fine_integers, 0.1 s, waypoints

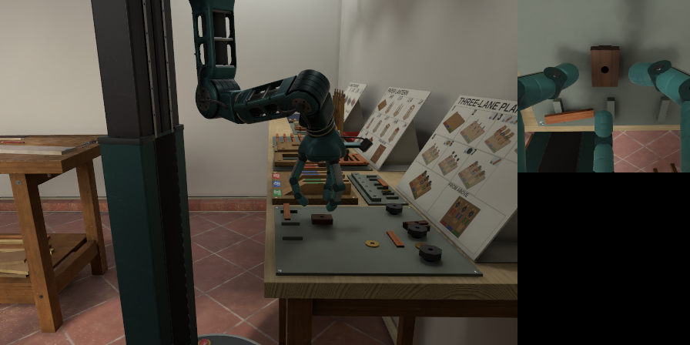R 327 -75 56, 0 0 -100, -35 -94 0, 51, tips 0 -34 153, 29 17 153, -30 17 153. Base. Camera 356 -823 321, -21 94 -26, 98 21 -1
32724,-7464,5593,-30877,5616,-65,5143,0,-3392,15276,2945,1700,15277,-2956,1707,15251,0,0,0

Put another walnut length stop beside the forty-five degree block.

32816,-7587,4467,-30883,5616,-67,5143,0,-3401,15274,2940,1731,15271,-2951,1738,15245,-4,-1,5
